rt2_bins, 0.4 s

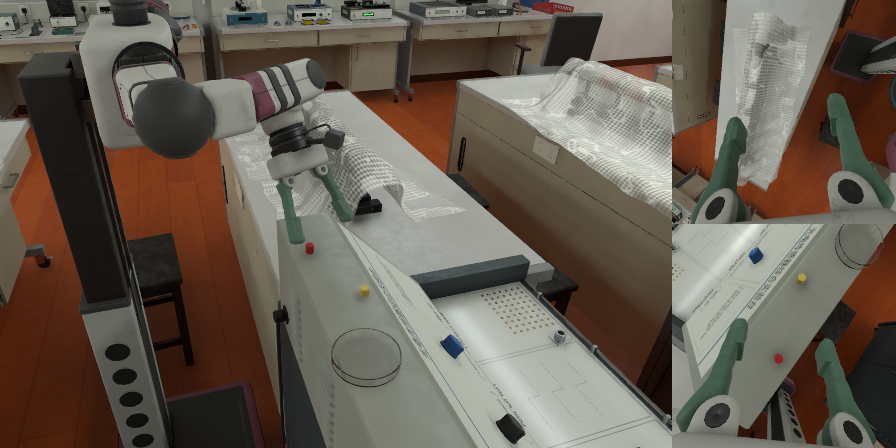R 295 -416 65, 22 -49 -85, -91 -41 0, 86. L 253 293 336, 37 -9 -93, -80 -54 -26, 100. Camera 104 -1075 478, 27 81 -52, 95 -30 1

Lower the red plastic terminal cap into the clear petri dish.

0 121 138 101 139 132 129 179 128 128 128 128 128 128 0
